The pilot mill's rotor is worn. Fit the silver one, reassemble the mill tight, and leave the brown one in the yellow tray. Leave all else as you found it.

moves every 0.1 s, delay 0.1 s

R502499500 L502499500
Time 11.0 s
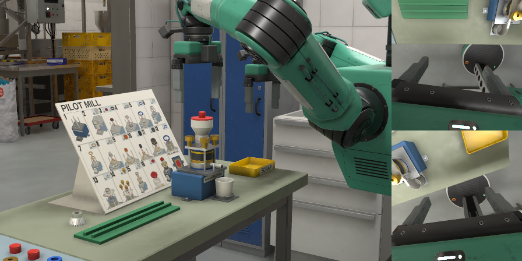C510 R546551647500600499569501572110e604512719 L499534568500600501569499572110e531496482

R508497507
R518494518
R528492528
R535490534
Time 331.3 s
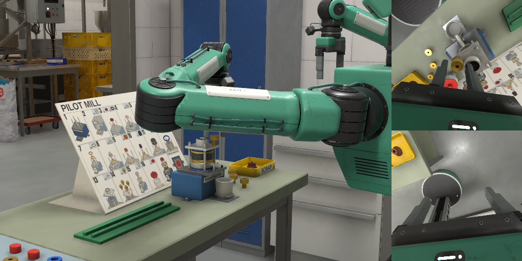C510 R609533712500600500569500572110e691512738 L511566627500600500402500482035e480534542

L510477505500472500500e500485511
L517486510500457500500e500484516
L519498511500451500500e500488517
L519508511500450500500e500492516
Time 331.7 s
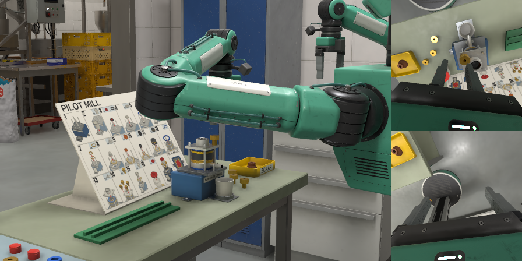C510 R609533712500600500569500572110e691512738 L516558630500600500422500438035e480528547

L518513509500450500500e500494514
L517513508500449500500e500495513
L516512508500449500500e500495513
L515512508500450500500e501496515
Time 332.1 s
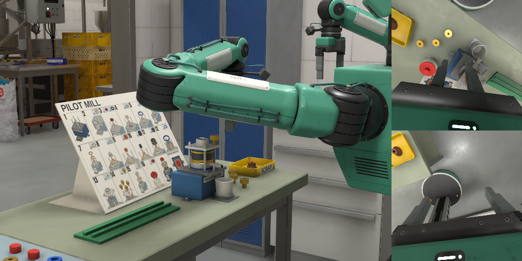C510 R609533712500600500569500572110e691512738 L524564635500600500496500400035e480524554

L515514508500450500500e501496515
L514516508500449499500e501496513
L512518506500449499500
L511521505500449500500
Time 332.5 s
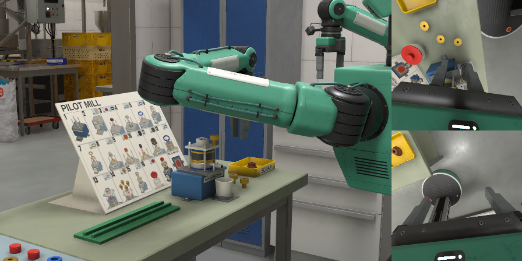C510 R609533712500600500569500572110e691512738 L529570639500600500559500419035e481523559

L509526504500450500500
L507531502500453500500e499507508
L504536500500468500500e498511505
L502537499500485500500
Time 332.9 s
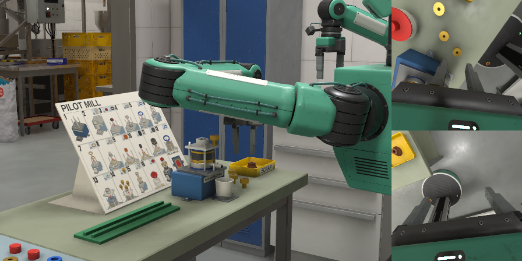C510 R609533713500600500569500572110e691512738 L532583641500600500597500477035e481524563

L501532499500495500500
L501522499
L501511499
hold
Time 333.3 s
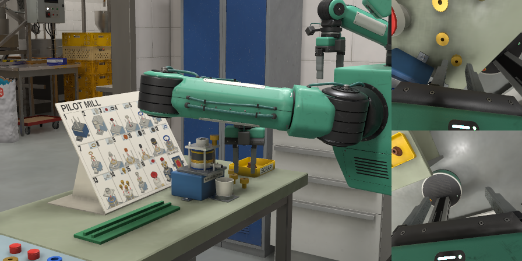C510 R609533712500600500569500572110e691512738 L533596641500600500599500484035e480531565

hold
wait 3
L500499499
L499499499
hold
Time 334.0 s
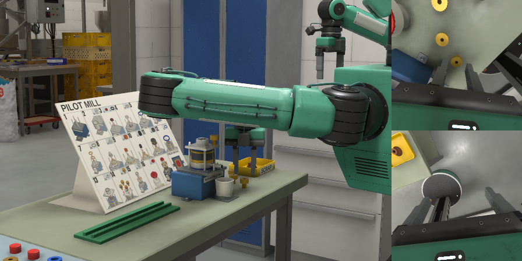C510 R609533712500600500569500572110e691512738 L533596641500600500599500484035e480531565

hold
hold
L501509498
L501517498
L501513498
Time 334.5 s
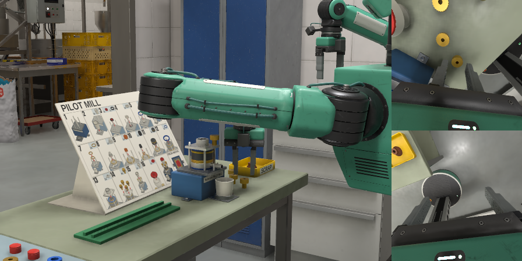C510 R609533712500600500569500572110e691512738 L532597641500600500599500484035e480532565

hold
hold
hold
L500499499501500500464
